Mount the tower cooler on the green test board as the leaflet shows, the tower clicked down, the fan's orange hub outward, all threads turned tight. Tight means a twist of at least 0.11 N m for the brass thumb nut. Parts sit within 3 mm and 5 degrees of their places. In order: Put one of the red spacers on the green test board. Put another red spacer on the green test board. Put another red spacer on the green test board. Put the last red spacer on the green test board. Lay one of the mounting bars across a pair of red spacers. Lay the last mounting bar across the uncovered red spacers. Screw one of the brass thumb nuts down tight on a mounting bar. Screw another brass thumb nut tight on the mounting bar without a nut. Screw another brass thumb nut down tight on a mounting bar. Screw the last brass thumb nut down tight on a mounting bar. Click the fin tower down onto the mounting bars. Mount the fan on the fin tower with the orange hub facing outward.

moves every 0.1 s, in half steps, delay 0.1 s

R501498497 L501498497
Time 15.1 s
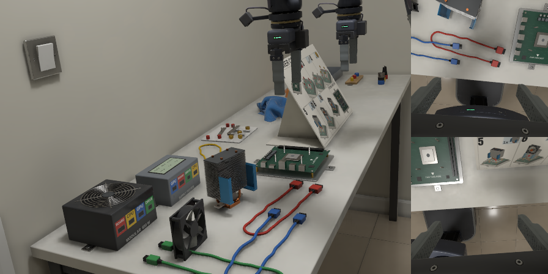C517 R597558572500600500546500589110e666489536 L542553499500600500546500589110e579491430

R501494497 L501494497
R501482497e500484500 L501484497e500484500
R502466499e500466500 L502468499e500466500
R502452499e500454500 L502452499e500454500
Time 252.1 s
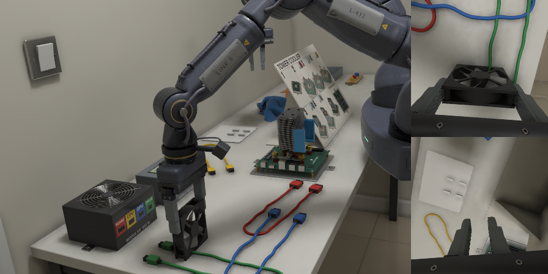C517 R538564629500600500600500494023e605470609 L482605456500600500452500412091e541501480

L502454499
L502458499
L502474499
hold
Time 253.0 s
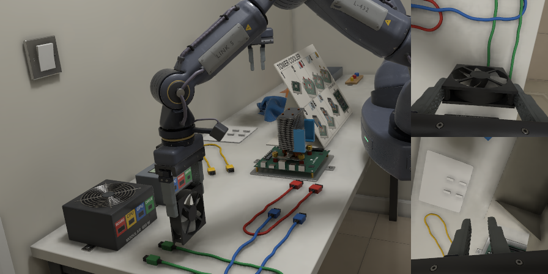C517 R538564629500600500600500494023e605470609 L482596456500600500452500412091e544496480

L507438504500504500500
L515422510500512500500
L536428527500532500500
L559448542500552500500
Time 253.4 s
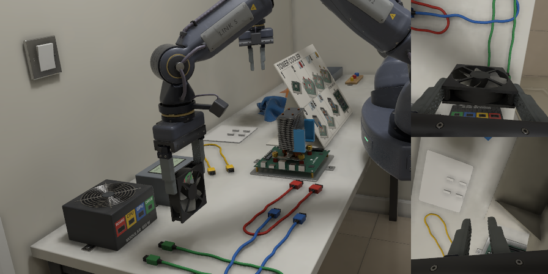C517 R538564629500600500600500494023e605470609 L484584457500600500447500415091e548490481

L578460558500568500500
L586466564500576500500
L589468567500578500500
L591468567499580498500
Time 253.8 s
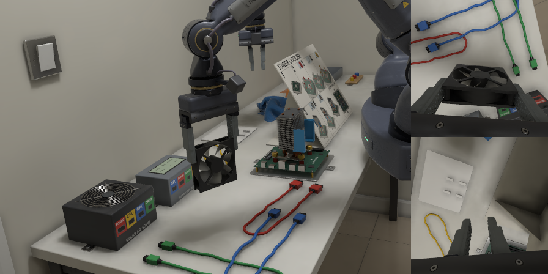C517 R538564629500600500600500494023e605470609 L500576469499600500413499451091e563476481

L589470567499578498500
L589470567499580498500
L588470565501578498500
R502498499 L588470565502578499500
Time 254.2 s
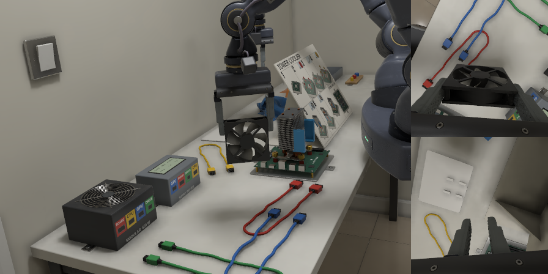C517 R538564629500600500600500494023e605470609 L518570483500600500400500507091e579465477

L589470567500578500500
L591468567500580500500
L591468567499578498500
L586470566499578498500
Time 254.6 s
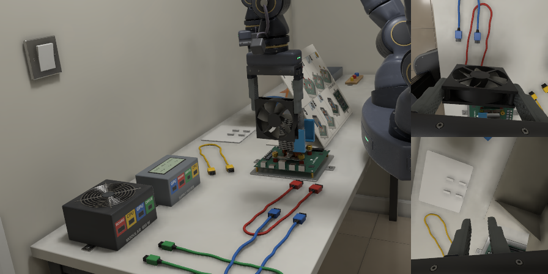C517 R538564629500600500600500494023e605470609 L536563497499600500420499560091e593461469

L588472572499582498500
L583478579502582499500
L568494589502580499500
L547510599499578498500
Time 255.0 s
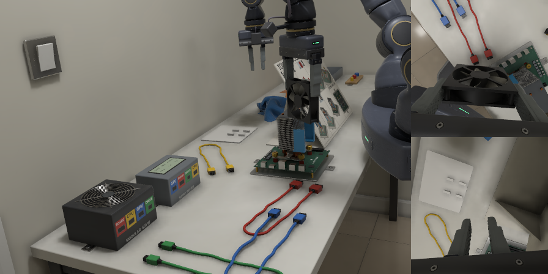C517 R538564629500600500600500494023e605470609 L553559513499600500466500594091e600460464

L532522610499576498500
L519530609502570499500
L514534606502564499500
L512536598502560499500
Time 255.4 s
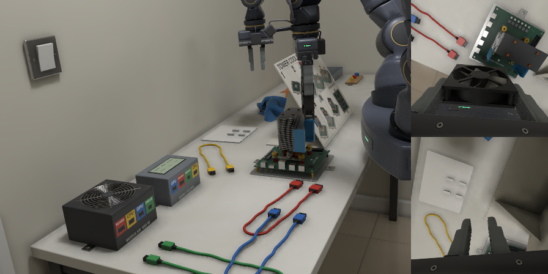C517 R538564629500600500600500494023e605470609 L559564535500600500519500598091e594460478

L510536576502546499500
L507534548502530499500
L503520520502514501500
hold
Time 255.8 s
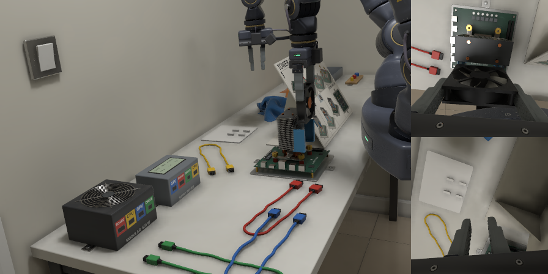C517 R538564629500600500600500494023e605470609 L561571549500600500548500588091e588464493

L501498498
hold
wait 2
L499500496
hold
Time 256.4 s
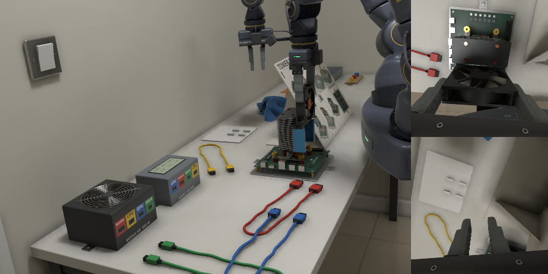C517 R538564629500600500600500494023e605470609 L561571549500600500548500588091e587464494

hold
L501498498
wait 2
L500500500
L498502501
L494506502
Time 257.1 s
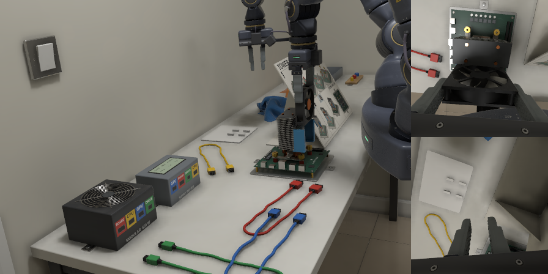C517 R538564629500600500600500494023e605470609 L560572549500600500548500588091e587464494

L494508502
L498508501
L500508500
L501510498
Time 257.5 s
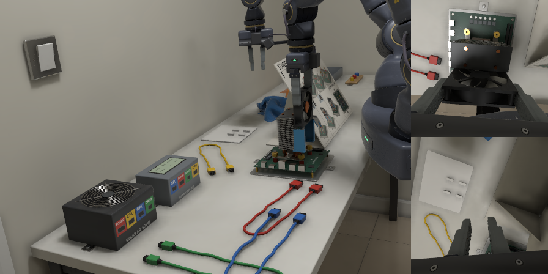C517 R538564629500600500600500494023e605470609 L559574550500600500548500588091e586465495

L501510498
L501510498
L501510498
L501510498
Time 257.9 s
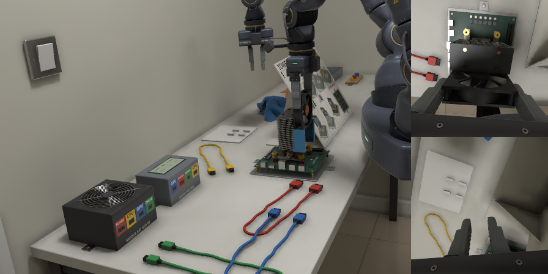C517 R538564629500600500600500494023e605470609 L559576550500600500548500588091e585465497

L501510498
L501512498
L501512498
L501510498
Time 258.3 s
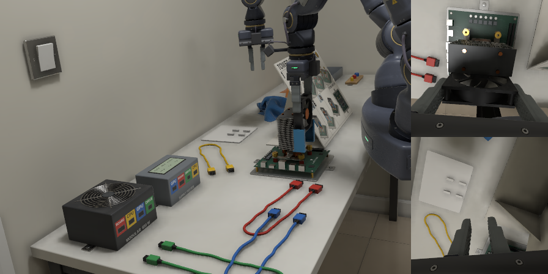C517 R538564629500600500600500494023e605470609 L559579550500600500548500588091e584466498

L502508499
L502510499
L501510498
L501510498
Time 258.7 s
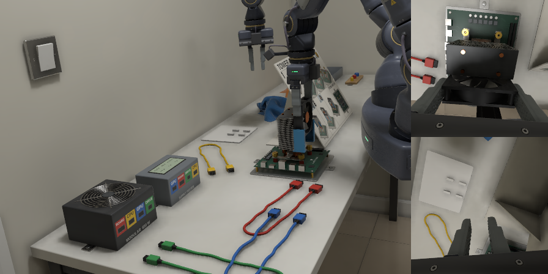C517 R538564629500600500600500494023e605470609 L559581550500600500548500588091e583467500

L501510498
L501510498
L501510498
L501510498
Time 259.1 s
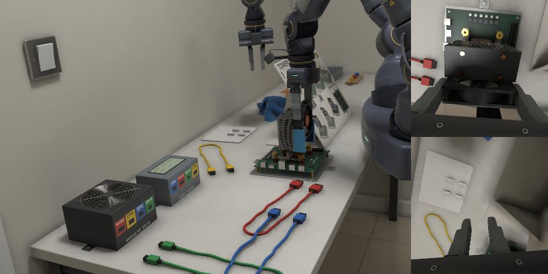C517 R538564629500600500600500494023e605470609 L559583550500600500548500588091e582467501

L503510497
L504510499
L502512499
L501512498
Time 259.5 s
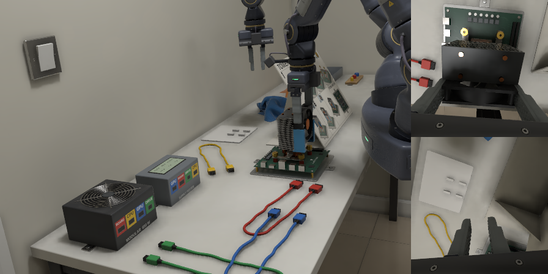C517 R538564629500600500600500494023e605470609 L559586550500600500548500588091e582468502

L501510498
L501508498500500500500
L501510498
L501508498
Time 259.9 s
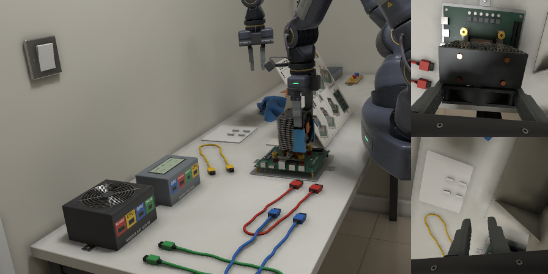C517 R538564629500600500600500494023e605470609 L559588550500600500548500588091e581469504

L501504498
hold
hold
L501498498
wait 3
L501500498500500500515
hold
hold
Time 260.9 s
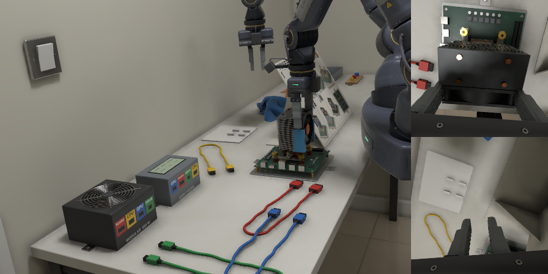C517 R538564629500600500600500494023e605470609 L559589550500600500548500588091e580470505

hold
hold
hold
L502496499500500500503
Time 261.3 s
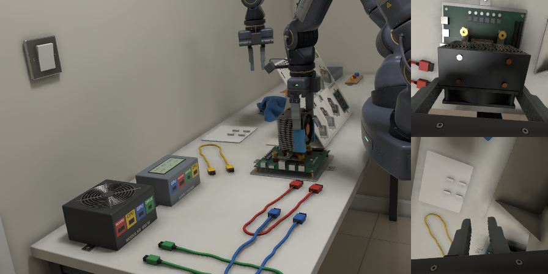C517 R538564629500600500600500494023e605470609 L559589550500600500548500588106e580470505

L502486499
L502470499
L501444498
L501422498
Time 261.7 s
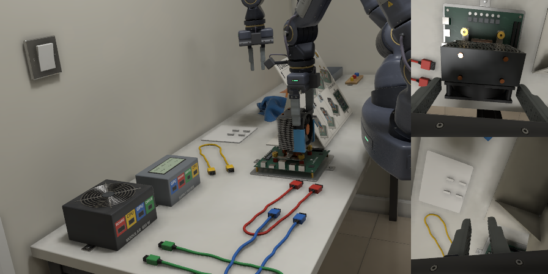C517 R538564629500600500600500494023e605470609 L559585550500600500548500588109e581469503

L502408499
L502416499
L501438498
L501462498
